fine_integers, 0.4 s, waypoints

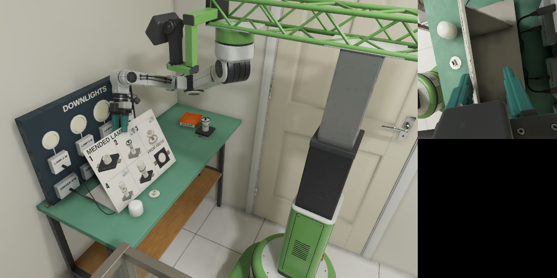R 759 215 259, -23 41 -88, 97 7 -21, 44. Base. Camera -165 960 961, 44 -71 -55, -84 -54 2
75915,21517,25928,-18617,-19137,-1925,4428,0,0,0

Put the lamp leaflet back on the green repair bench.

72841,19800,31731,-18640,-19140,-1861,7038,-4,0,-1
